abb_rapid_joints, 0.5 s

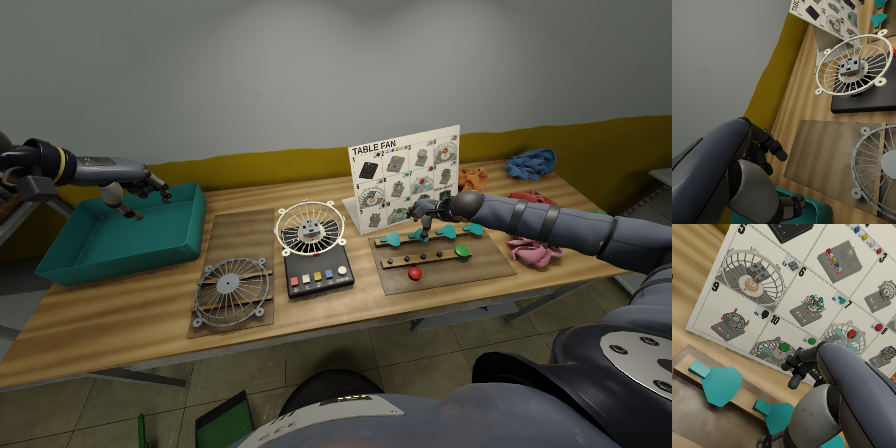R joints 55 74 -79 109 44 -44 56, 514 -363 87, 0 4 -100, 100 -4 0, 70, tips 15 0 125, 22 95 126, 5 74 120, -10 40 66, -22 39 59. L joints 81 70 -68 105 95 -66 -15, 530 298 305, 6 6 -100, -68 74 0, 26, tips 15 -19 124, 15 -76 125, 6 -44 74, -10 -40 66, -21 -39 60. Torso joints 741. Camera 125 -16 648, 62 -13 -77, -21 -98 0
T_ROB_R: MoveAbsJ [55.1,74.5,-78.7,108.7,43.9,-44.2,55.5], vmax, fine, tool0;
T_ROB_R: g_MoveTo 69.5;
T_ROB_R: Set_thumb [14.6,0.1,124.6];
T_ROB_R: Set_index [21.8,95.5,126.1];
T_ROB_R: Set_middle [5.3,73.7,119.7];
T_ROB_R: Set_ring [-9.7,39.8,65.6];
T_ROB_R: Set_little [-21.7,38.8,59.2];
T_ROB_L: MoveAbsJ [80.6,70.1,-68.0,105.3,94.6,-66.5,-14.7], vmax, fine, tool0;
T_ROB_L: g_MoveTo 26.0;
T_ROB_L: Set_thumb [15.4,-18.6,124.0];
T_ROB_L: Set_index [15.5,-75.5,125.3];
T_ROB_L: Set_middle [5.8,-43.7,74.1];
T_ROB_L: Set_ring [-9.8,-40.4,66.1];
T_ROB_L: Set_little [-21.1,-38.9,59.8];
Set_torso [741.3];

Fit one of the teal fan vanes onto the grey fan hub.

T_ROB_R: g_MoveTo 70.7;
T_ROB_R: Set_thumb [14.6,-11.9,123.6];
T_ROB_R: Set_index [14.8,105.5,124.1];
T_ROB_R: Set_middle [5.9,43.6,74.4];
T_ROB_R: Set_ring [-9.7,39.8,65.8];
T_ROB_R: Set_little [-21.5,38.8,59.3];
T_ROB_L: g_MoveTo 26.2;
T_ROB_L: Set_thumb [15.3,-18.9,124.0];
T_ROB_L: Set_index [15.4,-75.6,125.3];
T_ROB_L: Set_middle [5.8,-43.8,74.3];
T_ROB_L: Set_ring [-9.9,-40.5,66.1];
T_ROB_L: Set_little [-20.9,-38.8,59.8];
